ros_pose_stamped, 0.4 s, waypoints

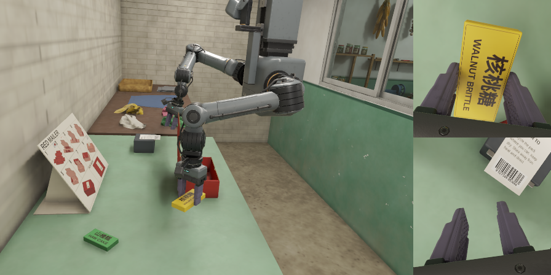R 444 -241 152, 26 -3 -97, 57 -80 18, 37. L 488 484 123, 1 0 -100, 66 -75 0, 54. Base. Camera 697 1338 643, -27 -91 -32, -96 26 7
right_pose: {position: {x: 0.4439, y: -0.2407, z: 0.1522}, orientation: {x: 0.941, y: 0.312, z: 0.118, w: 0.056}}
right_gripper: {position: 0.0371}
left_pose: {position: {x: 0.4879, y: 0.4838, z: 0.1234}, orientation: {x: 0.935, y: 0.356, z: 0.004, w: 0.001}}
left_gripper: {position: 0.0545}
base: {forward: 0.0000, left: 0.0000, turn_left: 0.000}

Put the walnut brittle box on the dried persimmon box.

right_pose: {position: {x: 0.4437, y: -0.2408, z: 0.1520}, orientation: {x: 0.941, y: 0.312, z: 0.117, w: 0.056}}
left_pose: {position: {x: 0.4197, y: 0.3972, z: 0.1256}, orientation: {x: 0.827, y: 0.562, z: 0.000, w: 0.000}}
left_gripper: {position: 0.0484}
base: {forward: -0.0002, left: 0.0001, turn_left: 0.000}
